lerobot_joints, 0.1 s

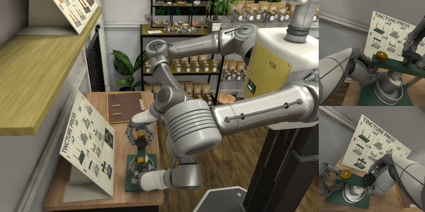R joints 70 35 -87 123 36 -99 121, 563 -31 945, 0 1 -100, 95 -30 -1, 42, tips 13 19 134, 28 78 135, 7 76 135, -12 47 60. L joints 89 31 -133 115 164 64 22, 567 51 844, 20 -74 -64, -97 -26 0, 7, tips 17 -38 133, 26 -60 136, 7 -62 134, -11 -46 60. Torso joints 775. Base. Camera 611 691 1600, -14 -82 -56, -99 15 2
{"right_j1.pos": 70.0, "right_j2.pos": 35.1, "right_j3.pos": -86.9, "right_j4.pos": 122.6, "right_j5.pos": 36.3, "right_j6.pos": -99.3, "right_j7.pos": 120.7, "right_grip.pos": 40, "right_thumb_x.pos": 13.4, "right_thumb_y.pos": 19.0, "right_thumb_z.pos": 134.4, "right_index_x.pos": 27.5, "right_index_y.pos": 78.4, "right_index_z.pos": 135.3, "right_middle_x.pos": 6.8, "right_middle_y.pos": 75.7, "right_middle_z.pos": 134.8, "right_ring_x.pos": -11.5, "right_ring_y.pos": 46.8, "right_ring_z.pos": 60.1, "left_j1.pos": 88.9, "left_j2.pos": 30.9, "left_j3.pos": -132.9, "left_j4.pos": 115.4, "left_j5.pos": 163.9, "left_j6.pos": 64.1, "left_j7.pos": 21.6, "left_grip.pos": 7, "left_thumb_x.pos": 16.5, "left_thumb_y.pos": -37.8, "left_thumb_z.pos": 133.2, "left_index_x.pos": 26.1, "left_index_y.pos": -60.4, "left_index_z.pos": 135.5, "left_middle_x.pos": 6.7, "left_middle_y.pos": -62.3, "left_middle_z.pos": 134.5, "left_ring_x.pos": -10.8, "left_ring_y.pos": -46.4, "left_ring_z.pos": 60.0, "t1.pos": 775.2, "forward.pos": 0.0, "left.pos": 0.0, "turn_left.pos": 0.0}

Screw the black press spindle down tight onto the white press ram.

{"right_j1.pos": 70.0, "right_j2.pos": 35.0, "right_j3.pos": -86.9, "right_j4.pos": 122.6, "right_j5.pos": 36.4, "right_j6.pos": -99.4, "right_j7.pos": 120.7, "right_grip.pos": 42, "right_thumb_x.pos": 13.4, "right_thumb_y.pos": 18.5, "right_thumb_z.pos": 134.4, "right_index_x.pos": 26.8, "right_index_y.pos": 81.2, "right_index_z.pos": 135.3, "right_middle_x.pos": 6.8, "right_middle_y.pos": 78.9, "right_middle_z.pos": 134.8, "right_ring_x.pos": -11.6, "right_ring_y.pos": 46.9, "right_ring_z.pos": 60.2, "left_j1.pos": 88.8, "left_j2.pos": 31.0, "left_j3.pos": -132.9, "left_j4.pos": 115.5, "left_j5.pos": 163.8, "left_j6.pos": 64.2, "left_j7.pos": 21.6, "left_grip.pos": 0, "left_thumb_x.pos": 10.6, "left_thumb_y.pos": -54.9, "left_thumb_z.pos": 127.2, "left_index_x.pos": 23.3, "left_index_y.pos": -48.8, "left_index_z.pos": 130.8, "left_middle_x.pos": 6.9, "left_middle_y.pos": -55.5, "left_middle_z.pos": 131.1, "left_ring_x.pos": -10.8, "left_ring_y.pos": -45.8, "left_ring_z.pos": 60.3, "t1.pos": 775.2, "forward.pos": 0.0, "left.pos": 0.0, "turn_left.pos": 0.0}
